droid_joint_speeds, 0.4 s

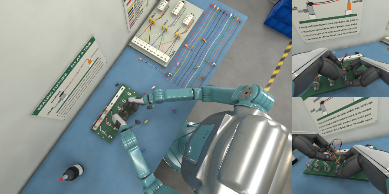R joints 24 10 -36 84 33 -30 56, 532 32 46, 9 85 -52, 99 -13 -4, 8, tips 15 31 124, 15 64 125, 7 45 64. L joints 30 16 -33 99 22 -61 54, 541 44 85, 6 -55 -83, -100 -10 0, 0, tips 16 -37 124, 18 -54 125, 7 -45 63. Torso joints 330. Base. Camera 369 89 1139, 10 -17 -98, -87 -49 0

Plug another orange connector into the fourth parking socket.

[-0.02, 0.00, 0.00, 0.00, -0.01, 0.02, -0.01, 1.00, 0.000, 0.000, 0.000, 0.001, -0.006, -0.004, 0.000, 0.000, 0.000, -0.02, -0.02, -0.02, -0.03, -0.04, 0.04, 0.00, 1.00, 0.004, 0.000, 0.000, 0.000, 0.000, 0.000, 0.000, 0.000, 0.000, 0.000, 0.000, 0.000, 0.000]
